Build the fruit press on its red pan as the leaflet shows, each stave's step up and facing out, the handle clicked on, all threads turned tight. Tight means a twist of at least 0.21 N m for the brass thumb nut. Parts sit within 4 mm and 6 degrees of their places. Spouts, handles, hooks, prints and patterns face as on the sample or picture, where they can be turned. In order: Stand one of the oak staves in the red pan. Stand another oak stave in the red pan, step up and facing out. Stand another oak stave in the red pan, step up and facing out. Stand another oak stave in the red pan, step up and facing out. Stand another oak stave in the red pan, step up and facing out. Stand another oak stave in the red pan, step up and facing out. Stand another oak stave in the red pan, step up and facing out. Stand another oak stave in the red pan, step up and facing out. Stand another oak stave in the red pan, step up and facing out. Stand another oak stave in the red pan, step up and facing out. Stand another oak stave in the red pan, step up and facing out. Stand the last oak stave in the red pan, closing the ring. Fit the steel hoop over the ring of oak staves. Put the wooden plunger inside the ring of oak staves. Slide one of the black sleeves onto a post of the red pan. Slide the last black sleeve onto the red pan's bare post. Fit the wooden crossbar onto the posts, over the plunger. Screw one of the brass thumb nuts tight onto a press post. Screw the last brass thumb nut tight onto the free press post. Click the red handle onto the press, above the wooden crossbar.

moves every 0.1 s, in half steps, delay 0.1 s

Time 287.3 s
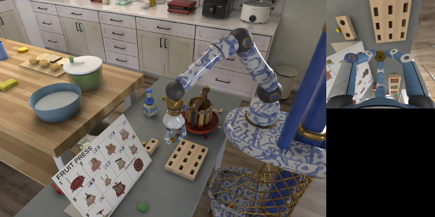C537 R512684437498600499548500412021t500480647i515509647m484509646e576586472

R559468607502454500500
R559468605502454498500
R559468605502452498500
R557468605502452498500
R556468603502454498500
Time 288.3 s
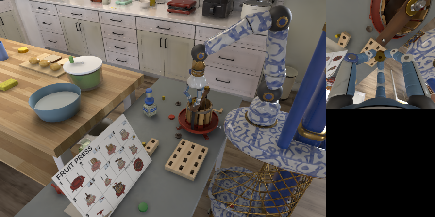C537 R540668486499600499595501470021t500480647i515509647m485509646e613569484

R505522510
R500518502
hold
R500500500
hold
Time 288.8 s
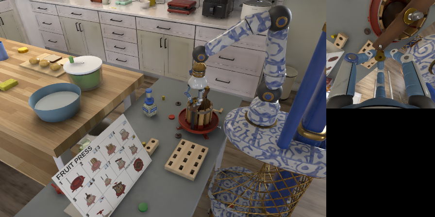C537 R541672489499600500596501473021t500480647i515509647m485509646e613569485

hold
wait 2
R498502502
R496504506
R497504508502500498500
R497504508
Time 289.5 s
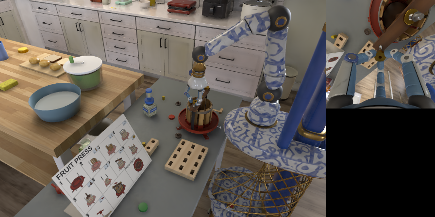C537 R541672489499600500596501473021t500480647i515509647m485509646e613570485

R499506508
R499506508502500500500
R498506506
R498506502
R500508500
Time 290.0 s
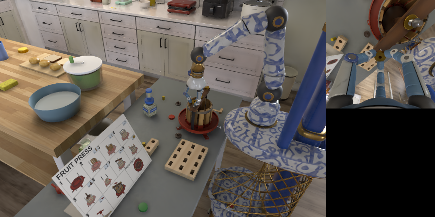C537 R540674491500600501596500473021t500480647i515509647m485509646e611570486

R502510498
R502510498
R500500500
R500498500
hold
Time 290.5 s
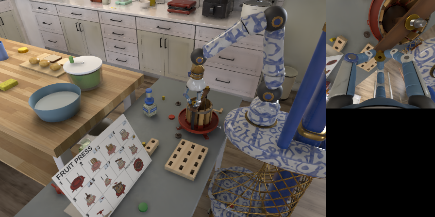C537 R540675491500600501596500473021t500480647i515509646m485509646e610570486

hold
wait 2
R500502500
hold
R500502500
R498502498
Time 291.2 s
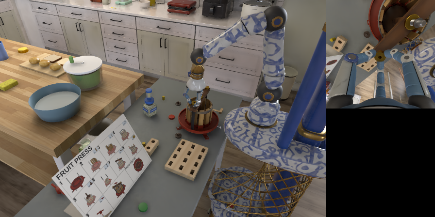C537 R540675491500600501596500473021t500480647i515509646m485509646e610570486

R500502496t500515493i484489491m516491492
hold
R504502498
hold
R504502502
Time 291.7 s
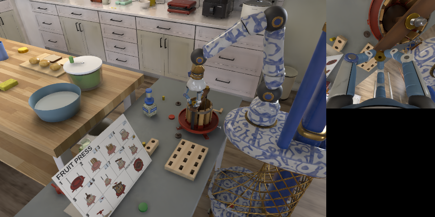C537 R540675491500600501596500473021t500480647i516508646m485509646e610570486

hold
R500502504
hold
R496500502
hold
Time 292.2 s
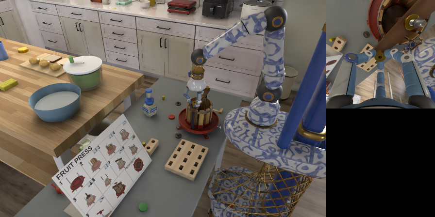C537 R540676491500600501596500473021t500480647i516509646m485509647e610570486

hold
R500500498
hold
hold
Ri483490491m515489491
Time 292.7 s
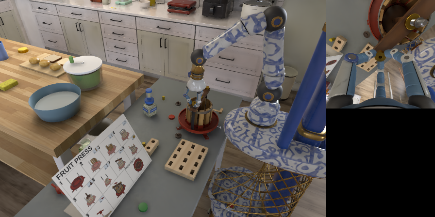C537 R540676491500600501596500473021t500480647i516509646m485509647e610570486

hold
hold
R500502500
R500506500
R500510500
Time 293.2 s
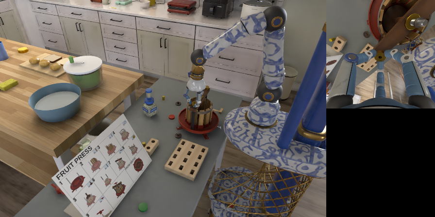C537 R540676491500600501596500473021t500480647i515509646m484509647e610570486

R500510500
R500510500
R500500500i484488491m516491492
hold
hold
hold
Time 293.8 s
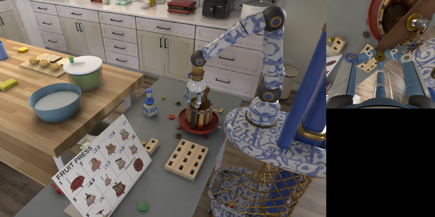C537 R540677491500600501596500473021t500480646i515509647m484509647e609570487

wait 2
R498500500498528500500
R498500500498558500500t500515493i483488490m517490491
R498500500498588500500
R498500500500606502500
R498500500500614500500
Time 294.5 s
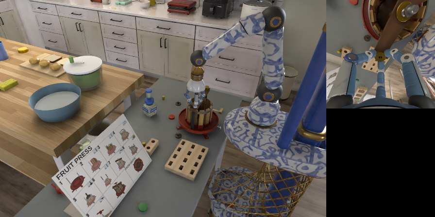C537 R540677491501600500580500440021t500480646i516509647m485510647e609570487

R498500500500616500500
R498500502500616500500
R498500502500618500500
R498500502500618500500
R498500504500616500500
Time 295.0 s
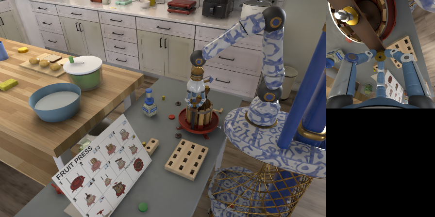C537 R540677491500600500487500401021t500480646i516509647m485510647e609570486

R498500504500616500500i481489490m516488491
R500500504500618500500
R500500504500618500500
R500500504500616500500
R502502504500616500500
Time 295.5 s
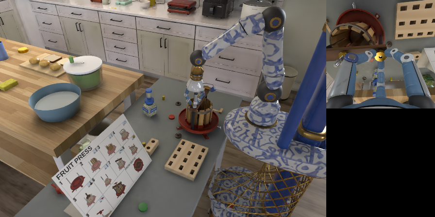C537 R540677491500600500407500463021t500480646i516509647m485510647e608570485

R502502504500616500500
R502500504500618500500
R502500502500618500500
R504502502500616500500
R504502502500616500500t500516492i480490489m515488491
